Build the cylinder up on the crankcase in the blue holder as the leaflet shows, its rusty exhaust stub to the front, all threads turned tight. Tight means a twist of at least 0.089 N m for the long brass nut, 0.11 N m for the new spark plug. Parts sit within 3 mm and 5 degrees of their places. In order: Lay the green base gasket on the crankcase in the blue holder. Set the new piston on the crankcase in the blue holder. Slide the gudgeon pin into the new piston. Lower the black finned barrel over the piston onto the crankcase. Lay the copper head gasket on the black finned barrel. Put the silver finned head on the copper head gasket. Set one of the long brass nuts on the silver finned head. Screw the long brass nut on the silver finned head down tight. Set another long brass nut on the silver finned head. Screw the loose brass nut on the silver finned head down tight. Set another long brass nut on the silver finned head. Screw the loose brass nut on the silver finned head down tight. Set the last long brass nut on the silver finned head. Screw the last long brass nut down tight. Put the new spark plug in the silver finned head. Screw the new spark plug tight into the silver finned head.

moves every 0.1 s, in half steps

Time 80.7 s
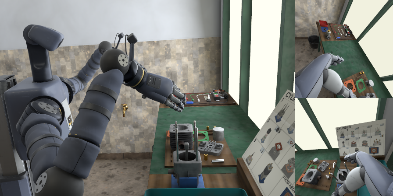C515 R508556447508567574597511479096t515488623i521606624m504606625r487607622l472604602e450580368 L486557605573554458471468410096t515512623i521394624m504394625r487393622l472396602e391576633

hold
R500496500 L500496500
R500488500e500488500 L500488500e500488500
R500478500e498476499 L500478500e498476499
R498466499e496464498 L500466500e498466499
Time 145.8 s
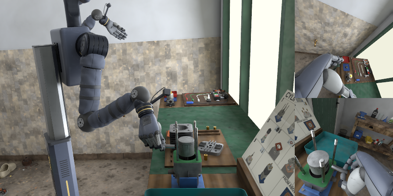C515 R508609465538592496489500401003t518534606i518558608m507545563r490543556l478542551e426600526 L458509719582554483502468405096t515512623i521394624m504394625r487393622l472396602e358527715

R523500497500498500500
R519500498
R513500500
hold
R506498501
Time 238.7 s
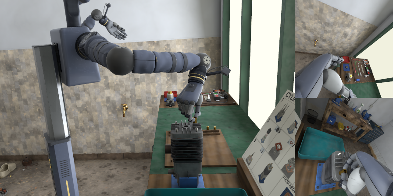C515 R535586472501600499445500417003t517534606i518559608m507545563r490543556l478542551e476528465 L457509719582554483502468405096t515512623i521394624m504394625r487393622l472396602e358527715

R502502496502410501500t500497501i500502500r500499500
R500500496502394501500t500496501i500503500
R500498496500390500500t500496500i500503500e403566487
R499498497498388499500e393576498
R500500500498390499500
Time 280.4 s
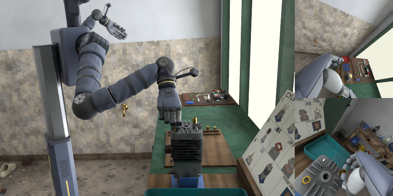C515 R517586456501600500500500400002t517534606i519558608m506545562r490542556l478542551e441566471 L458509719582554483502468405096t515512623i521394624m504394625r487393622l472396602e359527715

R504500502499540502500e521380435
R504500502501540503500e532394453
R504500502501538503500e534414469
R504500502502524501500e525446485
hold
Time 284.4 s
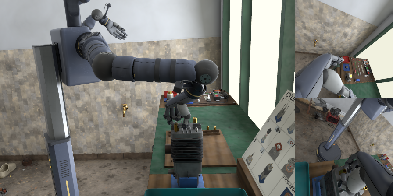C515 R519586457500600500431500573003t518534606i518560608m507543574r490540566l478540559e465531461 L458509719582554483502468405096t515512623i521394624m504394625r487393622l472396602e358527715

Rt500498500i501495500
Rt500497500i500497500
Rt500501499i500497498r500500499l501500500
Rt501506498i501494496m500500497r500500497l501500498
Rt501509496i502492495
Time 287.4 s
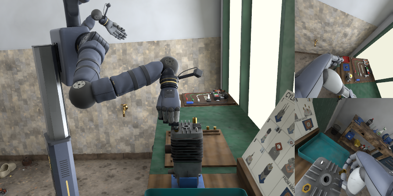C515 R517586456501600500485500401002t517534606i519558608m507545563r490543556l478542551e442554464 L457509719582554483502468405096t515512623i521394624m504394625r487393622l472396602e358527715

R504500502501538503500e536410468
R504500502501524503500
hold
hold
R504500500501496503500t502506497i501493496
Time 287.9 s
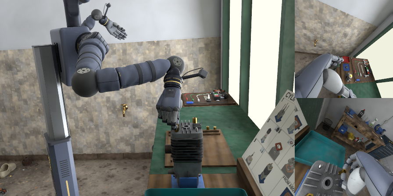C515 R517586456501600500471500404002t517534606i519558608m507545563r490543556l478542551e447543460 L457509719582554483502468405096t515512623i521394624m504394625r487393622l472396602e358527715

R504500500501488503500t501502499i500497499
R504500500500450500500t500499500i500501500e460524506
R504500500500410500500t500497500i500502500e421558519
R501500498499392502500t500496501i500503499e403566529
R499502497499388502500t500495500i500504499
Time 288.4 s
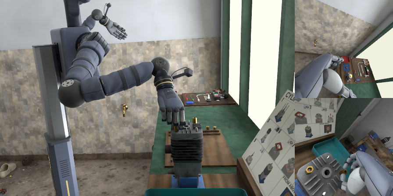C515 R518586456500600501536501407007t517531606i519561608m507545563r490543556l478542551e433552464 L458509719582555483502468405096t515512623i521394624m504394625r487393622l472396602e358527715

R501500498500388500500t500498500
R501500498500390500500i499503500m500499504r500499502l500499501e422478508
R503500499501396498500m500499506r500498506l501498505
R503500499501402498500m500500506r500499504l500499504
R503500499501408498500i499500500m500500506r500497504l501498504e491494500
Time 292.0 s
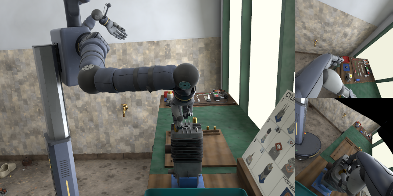C515 R519586456499600500507500600002t518534606i519558608m507544567r491540560l479539554e452541460 L458509719582554483502468405096t515512623i521394624m504394625r487393622l472396602e358527715

R499500497500614500500m500500497r499501497l500501498e412580519
R497500497501614498500e412580528
R497502497501614498500m500501498l500501498
R496500498500612500500r500501499e428568542
R496500500500612500500e442566546
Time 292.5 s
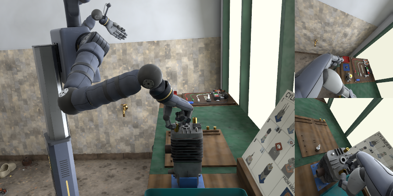C515 R519586455499600500590500543002t517534606i519558608m507544563r490541557l479541551e430560468 L458509719582554483502468405096t515512623i521394624m504394625r487393622l472396602e358527715

R497502501500614500500
R497502503498614499500r500501499l500501500
R497500503498612499500e484534530
R498502504500612500500
R498502504500610500500
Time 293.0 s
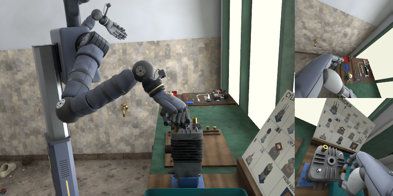C515 R518586455500600500583500444002t517534606i519558608m507545563r490542556l478542551e424570476 L458509719582554483502468405096t515512623i521394624m504394625r487393622l472396602e358527715

R499500506500608500500e551518504
R499500506500610500500e569506494
R502500505500610500500
R502500505497588501500e569482483
R503500503499560502500e531420442
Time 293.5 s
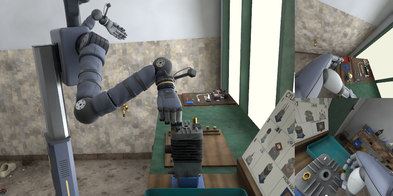C515 R517586456501600500507500400002t517534606i519558608m507545563r490542556l478542551e441572475 L458509719582554483502468405096t515512623i521394624m504394625r487393622l472396602e358527715

R504500502499544502500e514378421
R504500502500540500500e524376434
R504500502502540501500e531396455
R504500502502536501500e532420473
R504500502500522500500
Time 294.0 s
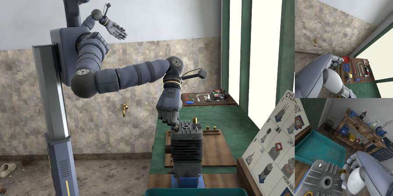C515 R517586456500600500472500404002t517534606i519558608m507545563r490542556l478542551e446544460 L458509719582554483502468405096t515512623i521394624m504394625r487393622l472396602e358527715

hold
hold
R504500502502498501500i501491495r500501500
R504500502502488501500t501503499i501496498
R504500500502450501500t500499500i501500500r500499500e460526506
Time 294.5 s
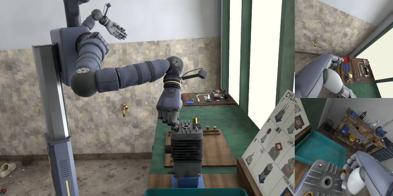C515 R517586456500600500479500402002t517534606i519558608m507545563r490543556l478542551e446543460 L458509719582554483502468405096t515512623i521394624m504394625r487393622l472396602e358527715

R504500500500412500500t500498500i500502500r500499500e423562520
R503500499500394500500t500497500i500503500e403566529
R501502498500388500500t500496501i500504499
R501500498500388500500t500496500
R501500498501390498500t500499500i499503500m500499503r500499502l500499502
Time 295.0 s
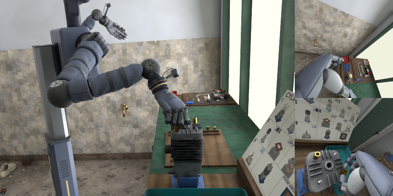C515 R518586456499600500571501430010t517529606i519563608m507545563r490542556l478542551e423553465 L458509719582554483502468405096t515512623i521394624m504394625r487393622l472396602e358527715

R501500498501396498500i499502500m500500506l501498503e439470503
R501500498501404498500i499501500m500500506r500499506l501498505
R503498499501410498500m500500506r500499504l500499504e491494500
R503500499501414498500m500499505e520538509
R504500500501416498500r500500502l500500502e546562514
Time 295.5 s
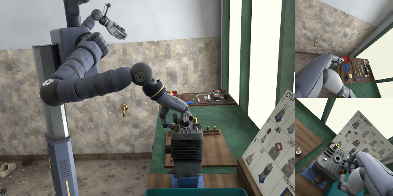C515 R518587455500600500600500508009t517530606i518564608m507543573r490540562l478540557e417551466 L458509719582554483502468405096t515512623i521394624m504394625r487393622l472396602e358527715

R504500502500406500500e575566514
R504500502500394500500m499500501r500500502l500500502e591536502
R503502503500388500500r500500502 Le502504501
R501500503499388502500r500500502
R499498502499388502500l501500501
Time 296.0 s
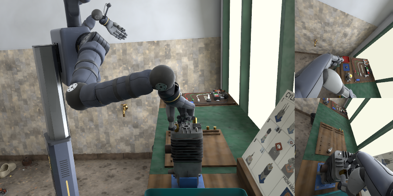C515 R519587456500600500547500588009t517530606i518565608m506543574r490540565l478540559e439555465 L458509719582554483502468405096t515512623i521394624m504394625r487393622l472396602e358527715

R501498503500390500500l501499501e587436478
R501500503500390500500
R499500502500390500500
R499500502500390500500e571426495
R497500501500394500500e555412494
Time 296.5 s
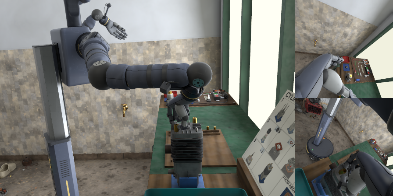C515 R519586457500600500448500586009t517530606i518565608m506543574r490540566l479539560e460538461 L458509719582554483502468405096t515512623i521394624m504394625r487393622l472396602e358527715

R497500503500430500500
R499500502500474500500
R500500500500496500500
hold
Rt500503500i500496500
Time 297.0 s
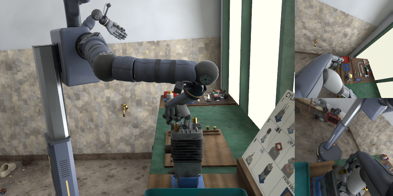C515 R519587457500600500431500573009t517530606i518564608m506543574r490540566l479539560e465532461 L458509719582554483502468405096t515512623i521394624m504394625r487393622l472396602e358527715

Rt500505500i500495500
Ri500495500
Ri501495500
Rt500497500i501494500
Rt500498500i500498499
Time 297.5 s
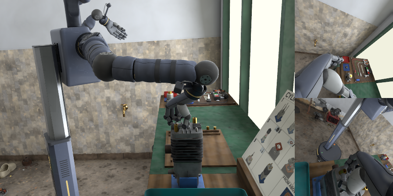C515 R519586457500600500431500573004t517532606i518558609m506543574r490540566l479539560e465532461 L458509719582554483502468405096t515512623i521394624m504394625r487393622l472396602e358527715

Rt501503498i501496497m500501499r500500499l500501499
Rt501507497i501493495m501500497r500500497l500500497
R501500498500504500500t501505497i501494496l501500497
R502498496500542500500m500500497r500500497l501500497
R502500496500586500500t501505498i502493496m500500497r500500497l501501497
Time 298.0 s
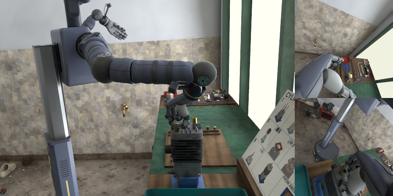C515 R519587457499600500448500586002t518534605i518558608m506543570r491540562l479539556e463533461 L458509719582555483502468405096t515512623i521394624m504394625r487393622l472396602e358527715

R502500496501608498500t500506497i501492495m500500497
R500498496501612498500i501492495m500500497r500500497l500500498
R500500496500612500500t501508496i502490495m500500497l500500498e413568509
R499500497500612500500t501508497m500500497r499501497l500500498e414580520
R499500497500614500500m500500497l500501498e413582531
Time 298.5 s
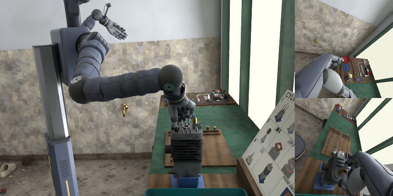C515 R519587456500600500547500588002t518534606i519558608m507543565r490541558l479540553e443549462 L458509719582554483502468405096t515512623i521394624m504394625r487393622l472396602e358527715

R496500498500614500500
R496500498500612500500
R496500500498612499500m500501499r500501499l500501499
R495500502498612499500e445546539
R497500503501612498500e473560545
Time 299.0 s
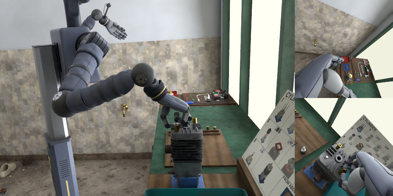C515 R518587455499600500600501503002t517534606i519558608m507544563r490542556l478542551e424563471 L458509719582554483502468405096t515512623i521394624m504394625r487393622l472396602e358527715

R497502503501614498500m500501499r500502499
R498500505498612499500e514538526
R498500505498610499500
R499500506500608500500e553518504
R500500504500610500500e571504493
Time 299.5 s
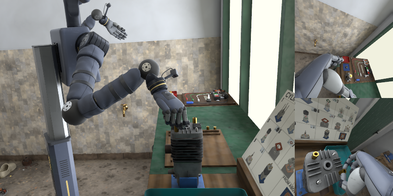C515 R517587455500600500554500416003t517534606i519558608m507545562r490543556l478542551e429573477 L458509719582554483502468405096t515512623i521394624m504394625r487393622l472396602e358527715

R502500505499610502500
R502500505499588502500e571484484
R504498502500558500500e530424443
R504500502500542500500e511382422
R503500503499540502500e522378433
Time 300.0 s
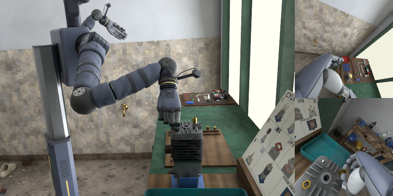C515 R517587456501600500492500400003t517534606i519558608m507545562r490543556l478542551e441560467 L457509719582554483502468405096t515512623i521394624m504394625r487393622l472396602e358527715

R504500502501540503500e531398455
R504500502502536501500e531416470 Le504504502
R504500502500522500500
R504500502
hold
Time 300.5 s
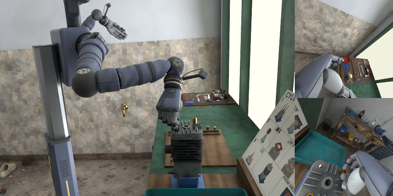C515 R517587456500600499471500404003t517534606i519558608m507545562r490543556l478542551e447544460 L457509719582554483502468405096t515512623i521394624m504394625r487393622l472396602e358527715

hold
Rt501504498i500495497
R504500502502490501500t500501500i500499500
R504500500502450501500t500498500i500502500e460524506
R503500499502410501500t500497501i500503500e420560521
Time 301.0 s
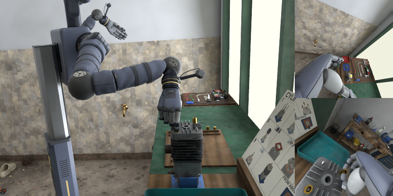C515 R518587456500600501496501400005t517533606i519560609m507545562r490543556l478542551e443546461 L458509719582555483502468405096t515512623i521394624m504394625r487393622l472396602e358527715

R501500498500392500500t500496500i500504499e403566530
R499500497498390499500t500496500
R501500498498388499500t501499500i500503500m500499503r500499502l500499501
R501500498501390498500i499502500m500499506r500496503l501497503
R503500499501396498500r500499505l501498505e442468502
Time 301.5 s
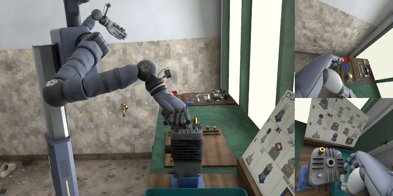C515 R518587456499600500583501445009t518530607i518564608m507544567r490541558l479539553e420552466 L458509719582554483502468405096t515512623i521394624m504394625r487393622l472396602e358527715

R503500499501404498500m500500506r500499503l500499503
R503498499501410498500m500500506r500501505l500500502e494494499
R503498499501414498500l500501503e520538509
R503500499503416499500m500500503r500501503e544562515
R504502502502406501500r500500502l500500503e575566514
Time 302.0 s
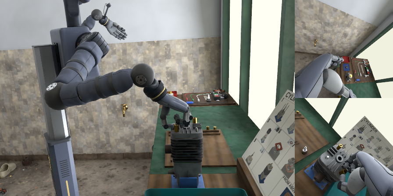C515 R518587455500600500597500524009t518530607i518564608m507544574r490542564l478540558e420555467 L458509719582554483502468405096t515512623i521394624m504394625r487393622l472396602e358527715

R504500502500394500500e590538501
R503500503500388500500
R501500503500388500500r500499501l501500501
R501498503498388499500e585440473
R501498503498390499500
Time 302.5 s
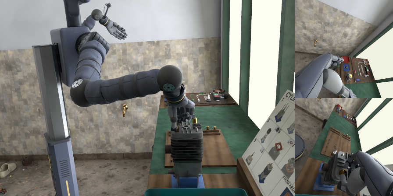C515 R519587456500600500538500593009t518530607i518564608m507544574r490540566l479539560e443552463 L458509719582554483502468405096t515512623i521394624m504394625r487393622l472396602e358527715

R499500502500390500500e585436486
R499500502500390500500
R499500502500388500500e571426495
R499500502500394500500e562416495
R497500503499432502500
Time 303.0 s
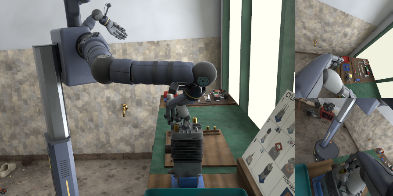C515 R519587457500600500435500576009t518530607i518564608m507544574r490540566l479539560e463533461 L458509719582554483502468405096t515512623i521394624m504394625r487393622l472396602e358527715

R499500502500474500500
R500500500
hold
Rt500503500i500496500
Rt500505500i500495500
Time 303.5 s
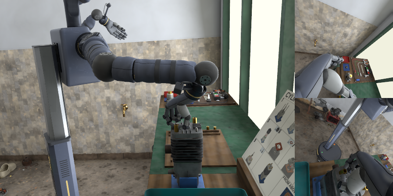C515 R519587457500600500431500573007t518531607i518562608m507544574r490540566l479539560e465532461 L458509719582554483502468405096t515512623i521394624m504394625r487393622l472396602e358527715

Ri501495500
Ri501495500
Rt500497500i501495500
Rt500500498i500497498l500500499
Rt501505496i501495496m500500497r500500497l500500497
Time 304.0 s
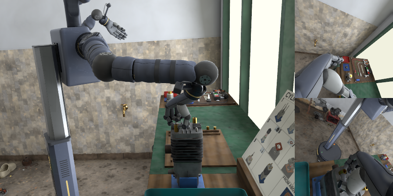C515 R518587457500600500431500573004t518532606i518558608m507544574r490540566l479539559e465532461 L458509719582554483502468405096t515512623i521394624m504394625r487393622l472396602e358527715

Rt501509495i501492494
R501500498500504500500t501507497m500500497r500500497l501500497
R501498498500540500500t501508497i502490495m500500497r500500497l501501498
R502498496500584500500m500500497l501501498
R502500496500604500500m500500497r500500497l500500498
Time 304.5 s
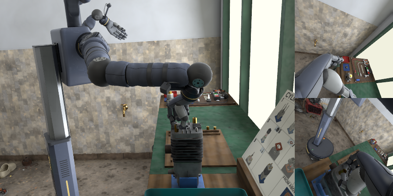C515 R519587457500600500466500594002t518534606i519558608m507544569r491540561l479540555e460535460 L458509719582554483502468405096t515512623i521394624m504394625r487393622l472396602e358527715

R500500496500608500500t500508496m500500497l500500498
R500500496500608500500m500500497r500500497l500500498e415566508
R497500497500608500500
R497500497498608499500m500500497r499501498l500501498e417580528
R496500498498608499500
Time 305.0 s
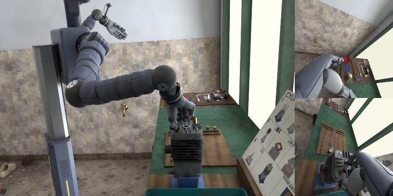C515 R519587456500600500562500578002t518534606i519558608m507544564r490541557l479541552e439553463 L458509719582555483502468405096t515512623i521394624m504394625r487393622l472396602e358527715

R496500498500610500500
R496500500500608500500m500501499r500501499l500501499
R496500500498608499500
R497500503498608499500
R497500503498608499500r500502499e478530525
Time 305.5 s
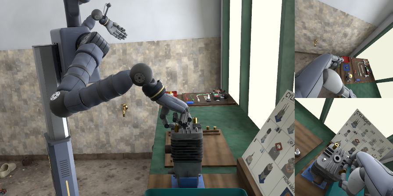C515 R518587455500600500599500488002t517534606i518558608m507545563r490542556l478542551e421563471 L458509719582554483502468405096t515512623i521394624m504394625r487393622l472396602e358527715

R497502503500608500500
R498502505499608502500
R498500505499608502500
R499500506499606502500e567514498
R500500504499602502500e577502491
